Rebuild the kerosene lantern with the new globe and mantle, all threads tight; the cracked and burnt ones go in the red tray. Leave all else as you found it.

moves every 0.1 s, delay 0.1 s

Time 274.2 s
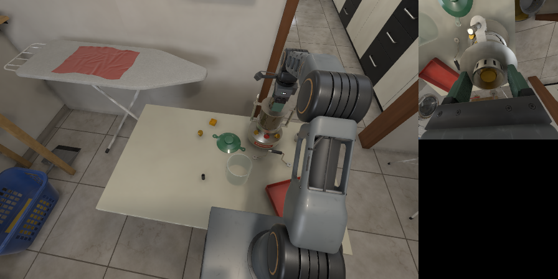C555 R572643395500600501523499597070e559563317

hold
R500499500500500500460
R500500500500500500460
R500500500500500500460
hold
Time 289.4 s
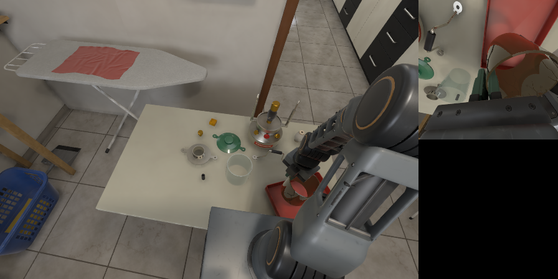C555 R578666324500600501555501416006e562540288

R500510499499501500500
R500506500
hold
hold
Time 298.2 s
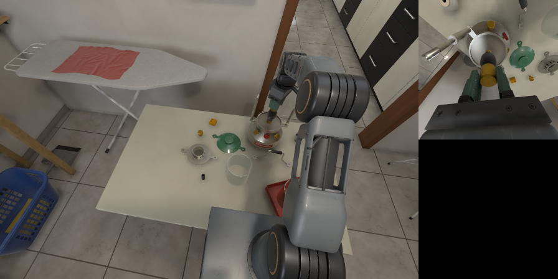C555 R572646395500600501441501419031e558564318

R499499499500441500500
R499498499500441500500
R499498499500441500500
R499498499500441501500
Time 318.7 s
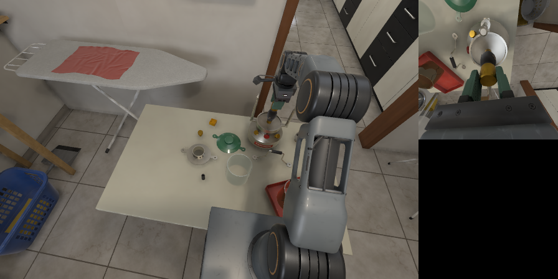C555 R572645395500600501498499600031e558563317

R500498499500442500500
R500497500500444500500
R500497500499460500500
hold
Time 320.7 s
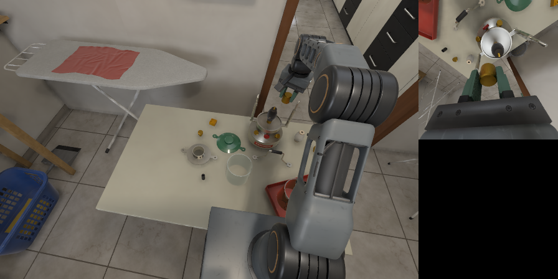C555 R579628389500600501423500563031e561555310

R535511473500510500500
R534521473499510500500
R531530475499509500500
R527538478500508500500
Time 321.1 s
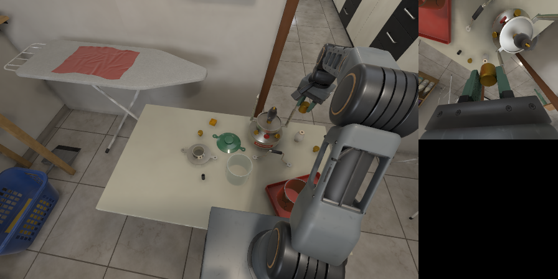C555 R594632378500600501433499574031e566551304

R523545481500508500500
R519551484500508499500
R515556488500507499500
R511561491500506500500
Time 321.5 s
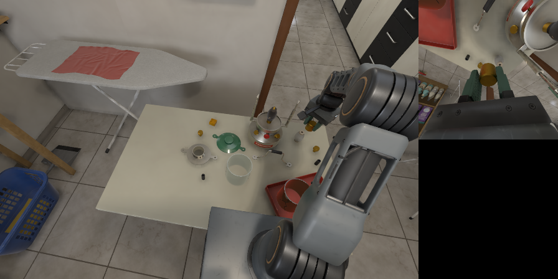C555 R604650369500600500442500582031e572555306

R506564494
R503565497500502500500
R501558499
R500551499
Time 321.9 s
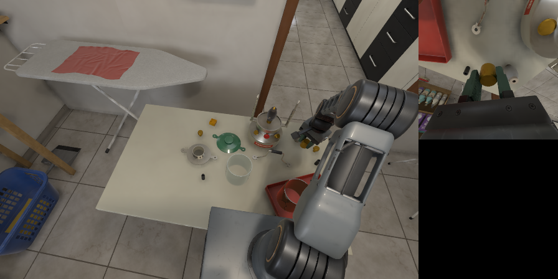C555 R607677367500600500447500585031e579568314

R500537500
R500523500
R499512500
R499507500
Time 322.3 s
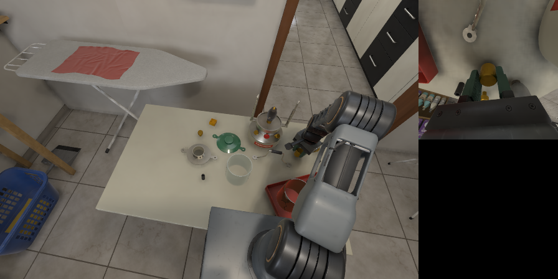C555 R607694366500600500448500585031e582579319

hold
hold
hold
R500501500500500500511
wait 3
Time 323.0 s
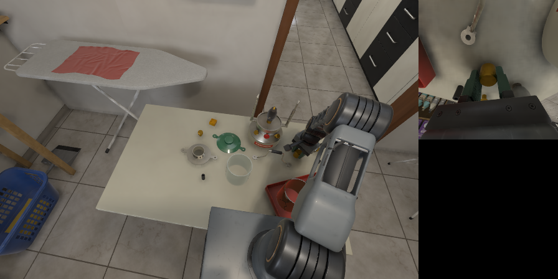C555 R607696367500600500447500585031e582580320

hold
hold
hold
hold
R500486500
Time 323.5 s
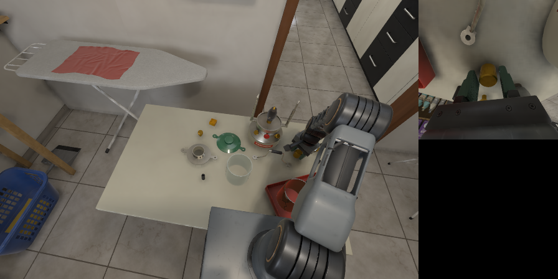C555 R607696366500600500447500585042e582580320

R500471500500500500494
R501454501
R500445500
R500438500
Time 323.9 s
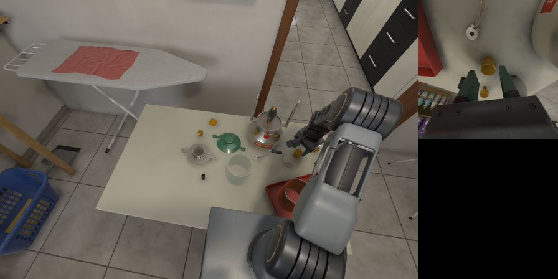C555 R607685367500600501447500585042e580573317

R500436500
R499437502
R496439504500499500500
R493444506
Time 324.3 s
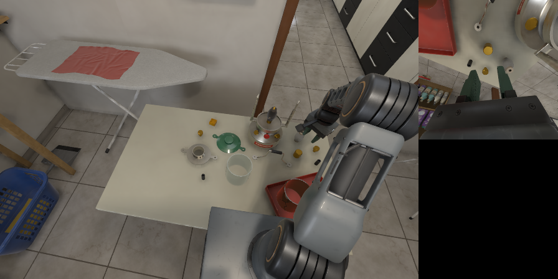C555 R607659367500600501447499585036e575558307

R490451508499499500500
R486460512499499500500
R482467516500498500500
R478476518
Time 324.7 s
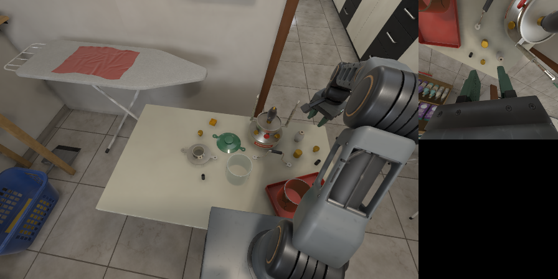C555 R603637370500600500446500584036e569551302

R475484521500499500500
R471495524500498500500
R467504526
R463515529500498501500
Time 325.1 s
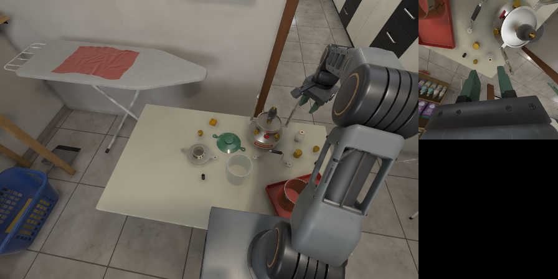C555 R592630379501600501444500583036e565551304

R462523531500498500500
R467529527500498500500
R473529522500498500500
R483523513
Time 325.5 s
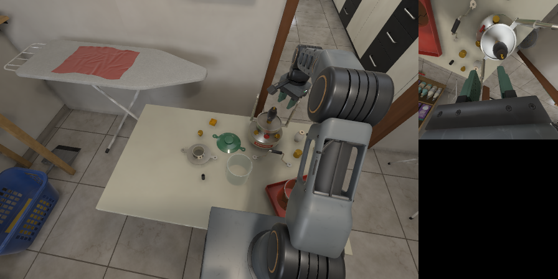C555 R577639391501600500442500581036e560559314

R490517508501499500500
R496510504
R499506501
hold
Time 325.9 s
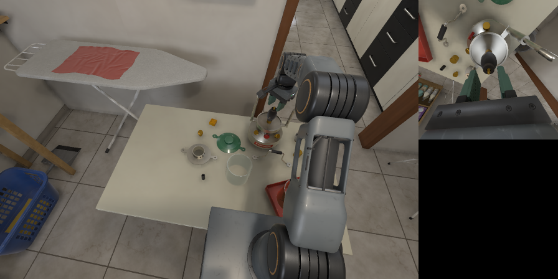C555 R572646395501600501440500580036e558564318

hold
R500500500
hold
hold
R500505500
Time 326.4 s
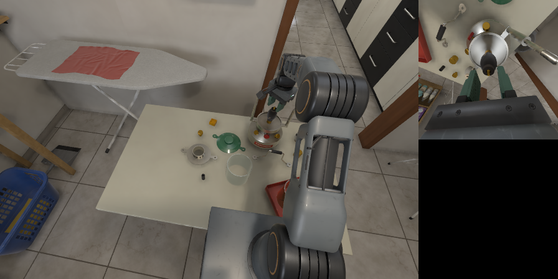C555 R572647395500600501440500580036e558564318

R500510500
R500512500
R500509500500499501500
R500506500
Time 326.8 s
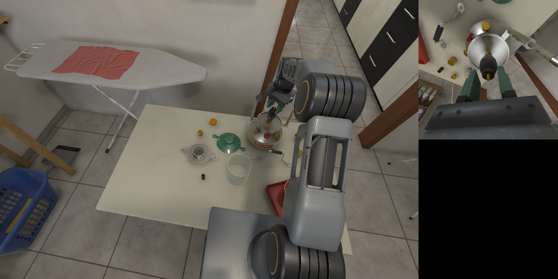C555 R572651395500600501440500580036e559565319

R501504500500500500500
hold
hold
R500500500500500500497
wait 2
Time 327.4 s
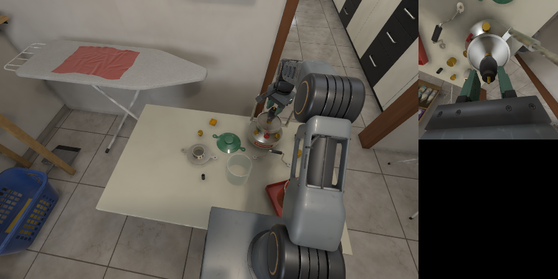C555 R572652395500600501440499580036e559566320

hold
R500499500500500500497
hold
R500500500500500500497
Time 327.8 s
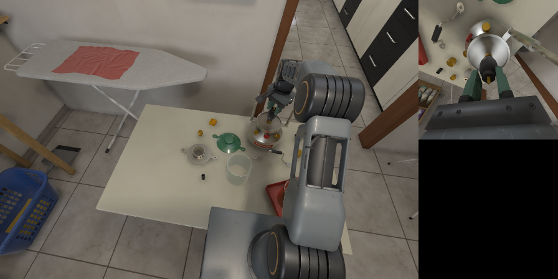C555 R572652395500600501440499580030e559566320

hold
R500500500500500500497
hold
R500500500500500500497
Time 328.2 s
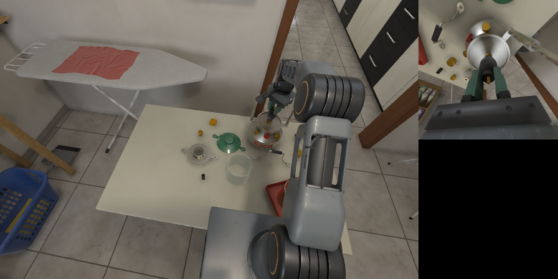C555 R572652395500600501440499580024e559566320

hold
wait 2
R500489500
R500477500
R500463500
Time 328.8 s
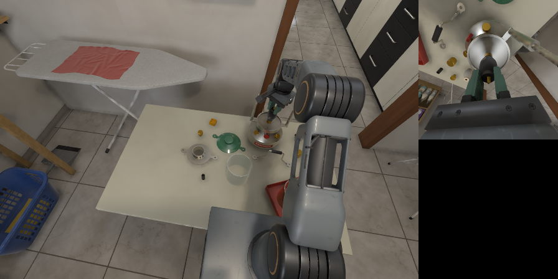C555 R572651395500600500440500580023e559565319

R500457500
R500457500
R500463499
R503474495500501500500
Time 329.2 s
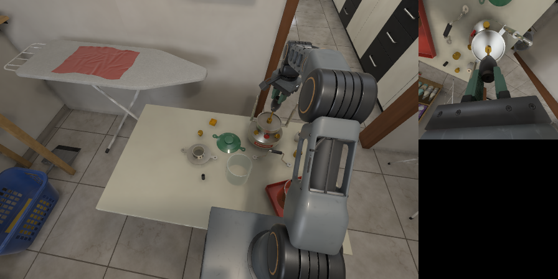C555 R572635395500600501440499580023e558560315

R508486487500503500500
R516499473500504500500
R523509460500505500500
R528518451499505500500
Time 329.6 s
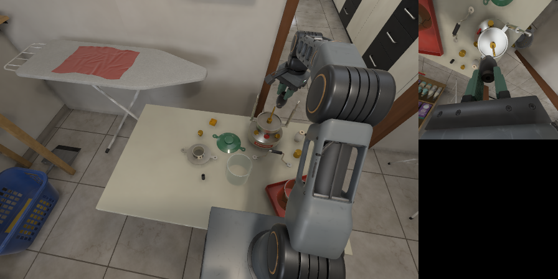C555 R575628389500600501443499582023e559554309

R530523448499505500500
R530527447500504500500
R529528447500504500500
R529529448500504500500
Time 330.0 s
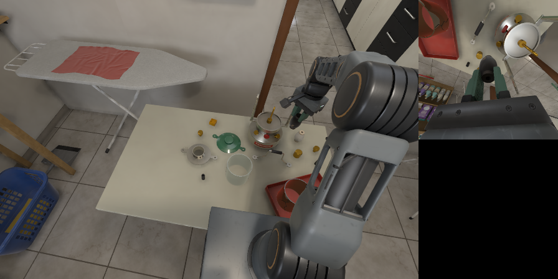C555 R588637368500600501449499586023e563546298

R529530448499504500500
R529532449499504500500
R529533450500504500500
R528534450500504499500
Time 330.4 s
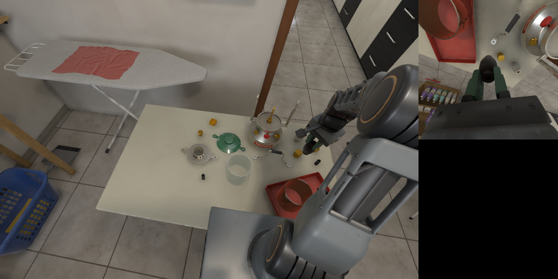C555 R600650346500600501454499589023e568544292

R527534452500504499500
R524533457499504500500
R521530464499504500500
R514523476500503500500
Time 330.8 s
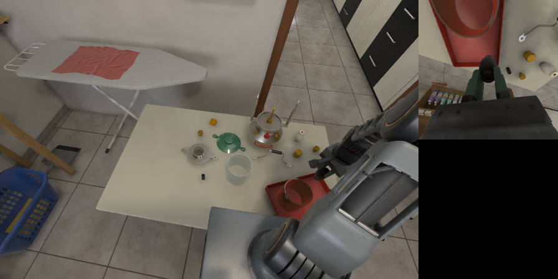C555 R611664326500600501459499591023e578546289

R508515486500502499500
R504509493
R502506497
hold
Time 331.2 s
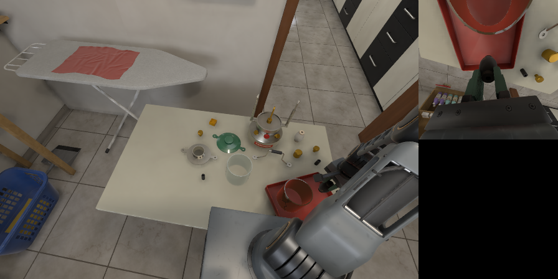C555 R615672318500600501462499593023e583549289

hold
hold
hold
hold
R500508499
